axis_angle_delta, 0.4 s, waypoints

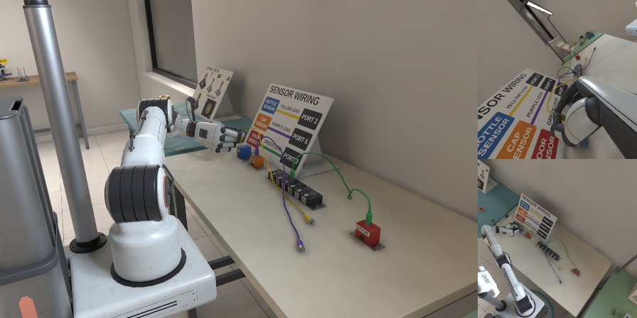R 571 536 103, 97 -7 -22, -8 -100 -2, 0, tips 24 58 155, 26 77 158, 9 65 88, -14 61 79, -32 59 72. Base. Camera -37 -745 529, 38 85 -35, 90 -43 -4

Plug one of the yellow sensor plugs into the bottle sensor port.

position: -1.3 -0.9 2.5; rotation: 0.40 0.88 -0.26 8.8; thumb: 0.2 1.4 -0.8; index: 0.3 -1.4 -0.8; middle: 0.0 -0.1 0.1; ring: 0.0 0.0 0.0; little: 0.0 0.0 0.0
base: 0.0 0.0 0.0
